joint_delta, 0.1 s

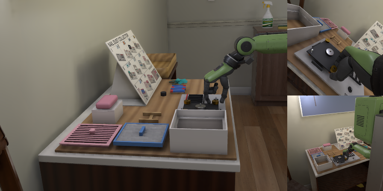R joints -3 -4 92 -52 -7, 468 -119 838, 0 0 -100, 100 9 0, 19, tips 15 23 125, 15 70 126, 6 44 74, -10 40 65. Torso joints 865. Base. Camera 571 1081 1238, 13 -95 -30, -99 -12 -6

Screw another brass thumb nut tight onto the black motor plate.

R500500500500500492t501506500i500494500m500500501r500500500 B500500500
